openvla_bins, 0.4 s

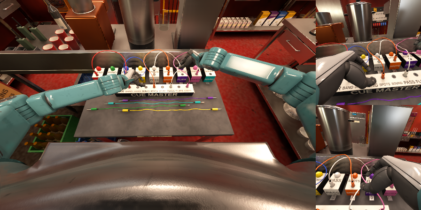R 134 -231 603, -55 20 81, 33 -84 43, 13, tips 15 27 124, 15 67 125, 7 44 71. L -85 -127 585, 56 22 80, 29 85 -44, 13, tips 15 -28 124, 15 -67 125, 6 -43 72. Base. Head 0 62. Camera 611, 0 -47 -88

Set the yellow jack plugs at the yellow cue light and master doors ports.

174 162 104 115 159 84 34 128 128 128 128 127 128 128 128 131 102 139 110 115 94 170 33 128 128 128 128 129 128 128 128 130 128 128 128 128 128
